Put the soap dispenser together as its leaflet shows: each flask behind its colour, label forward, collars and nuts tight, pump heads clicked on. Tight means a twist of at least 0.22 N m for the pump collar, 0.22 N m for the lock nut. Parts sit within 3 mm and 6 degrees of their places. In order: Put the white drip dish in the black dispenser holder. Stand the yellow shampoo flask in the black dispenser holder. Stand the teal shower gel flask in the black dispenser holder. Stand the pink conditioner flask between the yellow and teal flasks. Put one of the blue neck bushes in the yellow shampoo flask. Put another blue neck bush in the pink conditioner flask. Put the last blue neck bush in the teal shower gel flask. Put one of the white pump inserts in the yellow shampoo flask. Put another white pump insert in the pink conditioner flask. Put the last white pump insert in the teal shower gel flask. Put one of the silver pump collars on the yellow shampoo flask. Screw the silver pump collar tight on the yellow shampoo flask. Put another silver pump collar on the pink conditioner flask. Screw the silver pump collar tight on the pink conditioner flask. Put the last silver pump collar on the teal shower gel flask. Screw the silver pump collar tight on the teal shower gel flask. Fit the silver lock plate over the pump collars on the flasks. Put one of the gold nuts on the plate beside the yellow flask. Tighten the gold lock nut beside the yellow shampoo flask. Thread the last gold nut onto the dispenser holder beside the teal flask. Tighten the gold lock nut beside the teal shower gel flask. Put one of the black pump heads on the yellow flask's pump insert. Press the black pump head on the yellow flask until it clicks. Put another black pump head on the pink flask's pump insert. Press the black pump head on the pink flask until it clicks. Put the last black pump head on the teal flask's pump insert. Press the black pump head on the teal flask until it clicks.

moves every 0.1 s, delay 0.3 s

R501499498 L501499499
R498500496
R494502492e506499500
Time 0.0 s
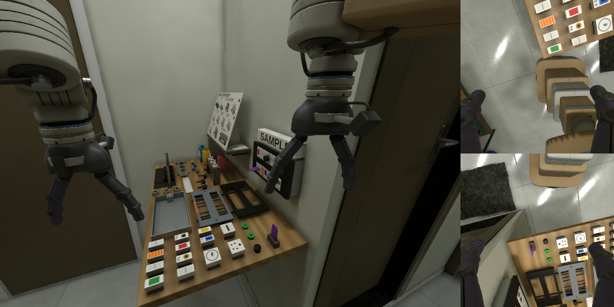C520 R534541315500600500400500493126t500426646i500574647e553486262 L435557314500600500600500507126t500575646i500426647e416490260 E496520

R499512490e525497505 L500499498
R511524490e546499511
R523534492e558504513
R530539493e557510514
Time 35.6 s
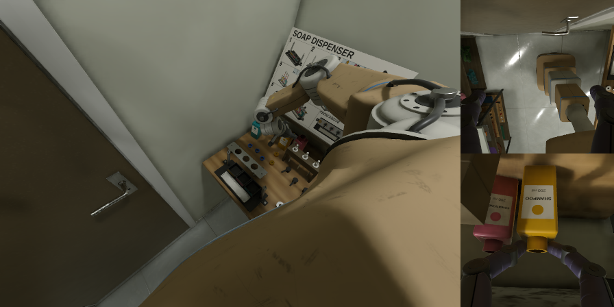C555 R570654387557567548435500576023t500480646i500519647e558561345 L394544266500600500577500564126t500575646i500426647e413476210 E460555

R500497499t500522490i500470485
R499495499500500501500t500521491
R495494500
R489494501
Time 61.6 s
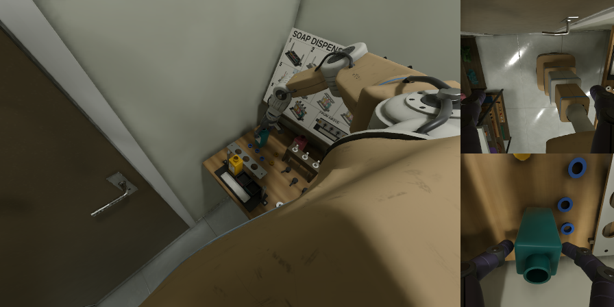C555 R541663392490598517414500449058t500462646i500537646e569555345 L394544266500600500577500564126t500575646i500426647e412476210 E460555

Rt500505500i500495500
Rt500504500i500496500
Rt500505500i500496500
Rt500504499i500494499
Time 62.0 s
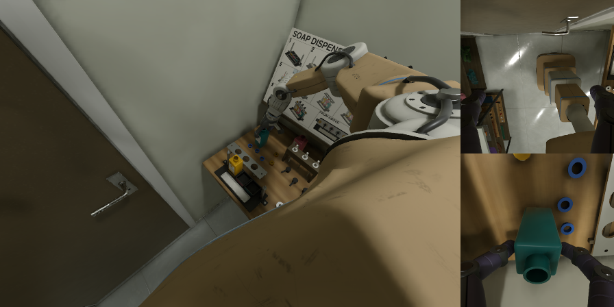C555 R541663392490598517414500449049t500467646i500533646e569555345 L394544266500600500577500564126t500575646i500426647e412476210 E460555

Rt500512497i500481495
Rt500520494i500470490
Rt500521493i500468488
R500496498t500523492i500468488
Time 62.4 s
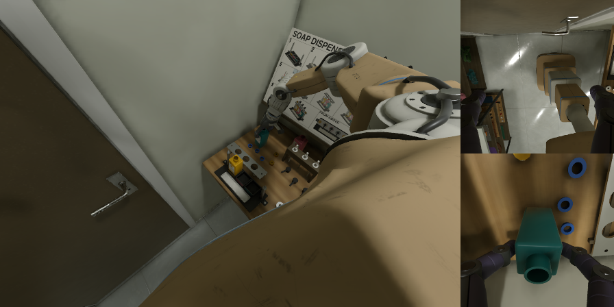C555 R541662392490598517414500449044t500470646i500531646e569555345 L394544266500600500577500564126t500575646i500426647e412476210 E460555

R499487495
R497478490501499501500
R492472478500498500500t500522493
R487470467500496500500
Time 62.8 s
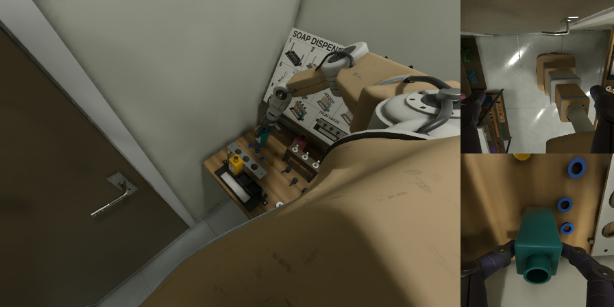C555 R540661391490598518414500449042t500471645i500529646e570553345 L394544266500600500577500564126t500575646i500426647e412476210 E460555

R484469460500495500500
R484470455499495500500
R484473453499496500500
R484477451499496500500
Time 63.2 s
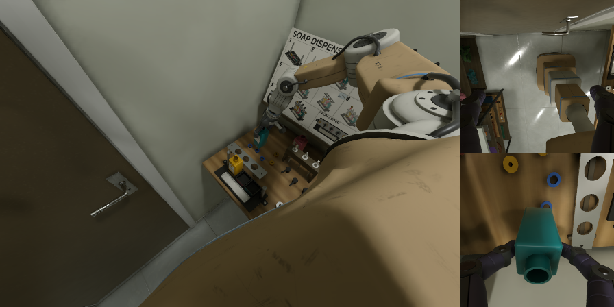C555 R535649379489598518417501445042t500471645i500529646e580546342 L393544266500600500577500564126t500575646i500426647e412476210 E460555

R486485448499495500500e500493501
R487492446499495500500e494498503
R489502445499496500500e489505505
R492512446500497500500e483511507
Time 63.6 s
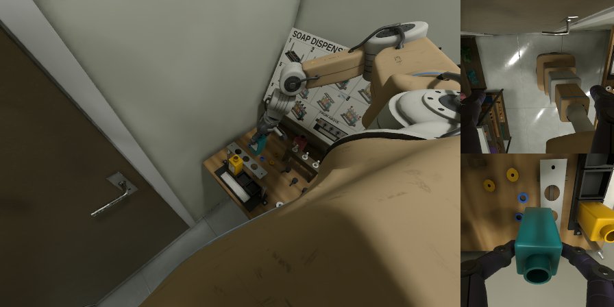C555 R529640359487598517420500440042t500471645i500529646e584542341 L393544266500600500577500564126t500575646i500426647e412476211 E460555

R494519448
R496523453
R498521461
R498514472499500501500
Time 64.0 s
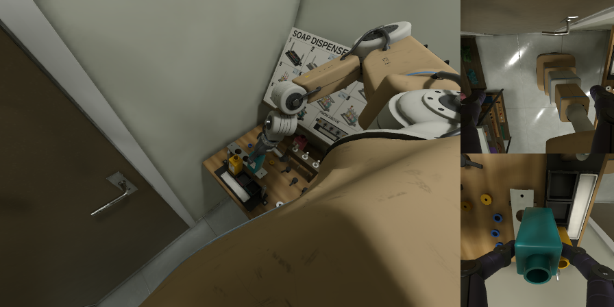C555 R525644337487598517423501436042t500471645i500529646e577546344 L394544266500600500577500564126t500575646i500426647e412476211 E460555

R499506484
hold
hold
hold
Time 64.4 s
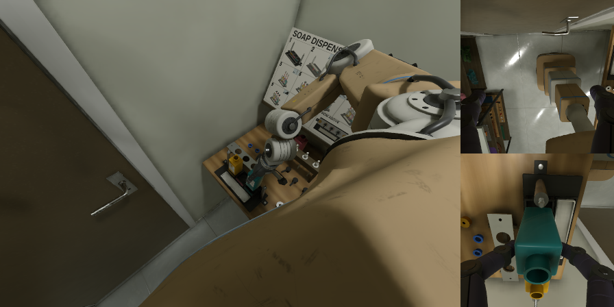C555 R525651325486598516423500436042t500471645i500529646e571553345 L394544266500600500577500564126t500575646i500426647e413476211 E460555

hold
hold
R500499499
hold
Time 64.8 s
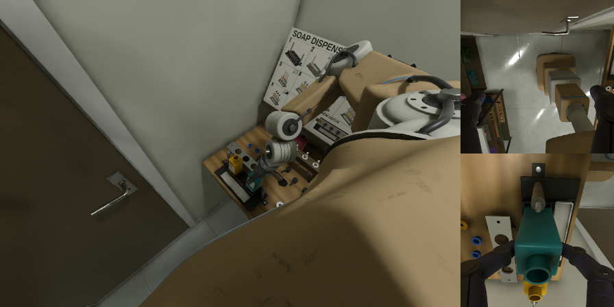C555 R524651324486598516423499436042t500471645i500529646e571554345 L394544266500600500577500564126t500575646i500426647e413476211 E460555

hold
hold
R500500499
R501502499
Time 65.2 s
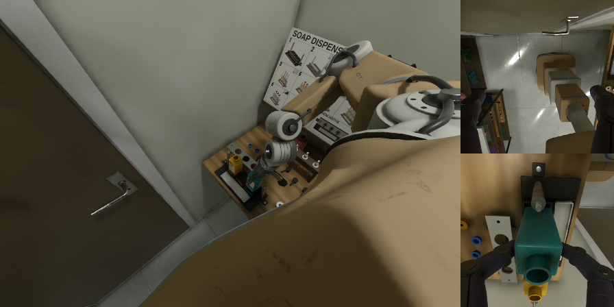C555 R524651325486598516423499436042t500471645i500529646e571554345 L394544266500600500577500564126t500575646i500426647e413476211 E460555

R501503498501499499500
R501503498
R501503498
R500502499
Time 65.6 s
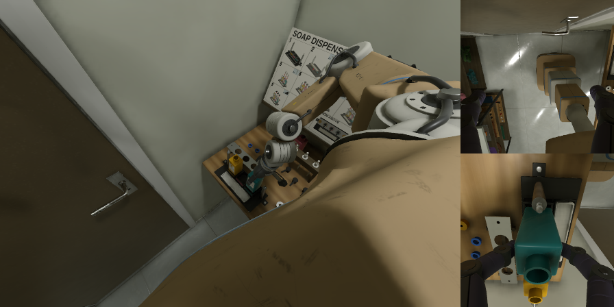C555 R525652325486598516423500436042t500471645i500529646e571554344 L394544266500600500577500564126t500575646i500426647e413476211 E460555

R500501499
R500501498
R500502498
R500503499
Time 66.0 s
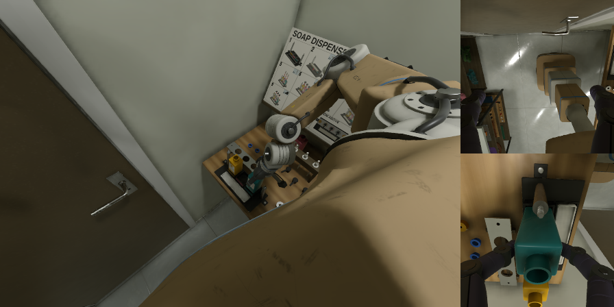C555 R525654325487598517424501436042t500471645i500529646e571555344 L394544266500600500577500564126t500575646i500426647e413476211 E460555

R500503499
R500503498
R500504498
R500504499
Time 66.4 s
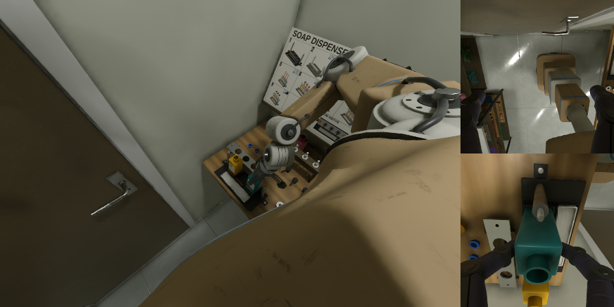C555 R525656325487598517423501436042t500471645i500529646e571556344 L394544266500600500577500564126t500575646i500426647e413476211 E460555

R500504499
R500504498
R500504498
R500504499
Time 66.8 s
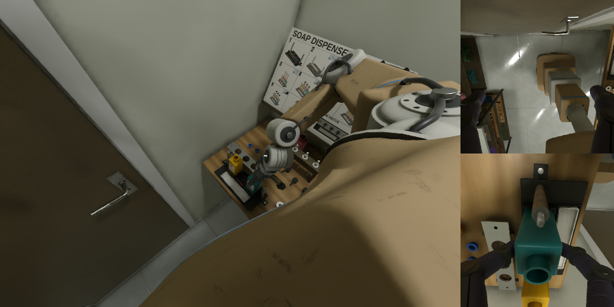C555 R525658325487598517424501436042t500471645i500529646e571558343 L394544266500600500577500564126t500575646i500426647e413476211 E460555

R500503499
hold
R500498498
hold
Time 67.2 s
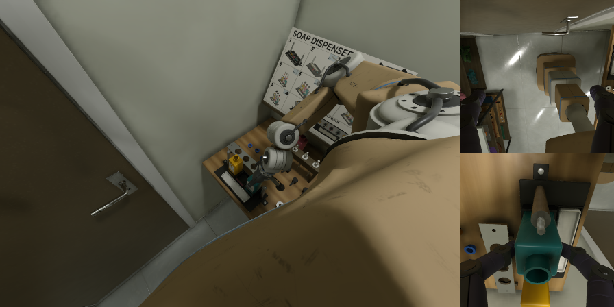C555 R525660325487598517423501436042t500471645i500529646e571559343 L394544266500600500577500564126t500575646i500426647e413476211 E460555

hold
hold
hold
hold
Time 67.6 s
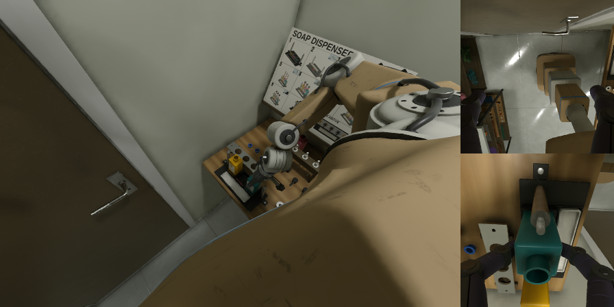C555 R525660325487598517423501436042t500471645i500529646e571559343 L394544266500600500577500564126t500575646i500426647e413476211 E460555

Rt500516496i500477493
Rt500505499i500493499
Rt500499500i500501500
Rt500497500i500503500
